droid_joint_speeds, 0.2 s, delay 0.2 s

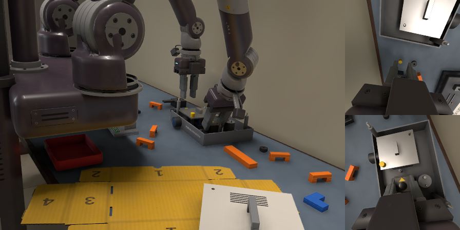R joints -5 20 53 84 61 32 -136, 418 -54 38, 4 47 -88, 100 -9 0, 36. L joints -4 29 30 89 0 31 -91, 462 159 67, 1 0 -100, -100 9 -1, 26. Torso joints 579. Base. Camera -151 -794 360, 48 82 -31, 87 -49 6

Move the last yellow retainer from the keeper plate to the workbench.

[0.00, 0.00, 0.00, 0.00, 0.00, 0.00, 0.00, 0.72, -0.55, -0.26, 0.02, 0.22, 0.00, 0.02, 0.55, 0.73, 0.000, 0.000, 0.000, 0.00]
